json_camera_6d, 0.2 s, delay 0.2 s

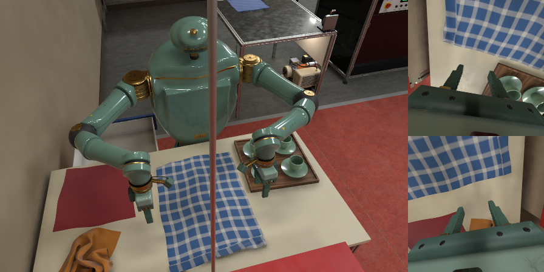R -182 250 949, 5 80 60, 22 57 -79, 56. L 201 179 1009, 5 79 61, -25 -58 78, 56. Base. Camera 1774, -2 -72 -69
{"right": {"position": [-0.182, 0.250, 0.949], "rotation": [0.973, -0.175, 0.150, 0.225, 0.573, -0.788], "gripper": 0.056}, "left": {"position": [0.201, 0.179, 1.009], "rotation": [-0.967, 0.192, -0.169, -0.250, -0.579, 0.776], "gripper": 0.056}, "base": [0.000, 0.000, 0.000]}

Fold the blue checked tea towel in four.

{"right": {"position": [-0.189, 0.240, 0.956], "rotation": [0.973, -0.175, 0.153, 0.228, 0.601, -0.766], "gripper": 0.056}, "left": {"position": [0.200, 0.168, 1.017], "rotation": [-0.967, 0.191, -0.171, -0.253, -0.606, 0.754], "gripper": 0.056}, "base": [0.000, 0.000, 0.000]}
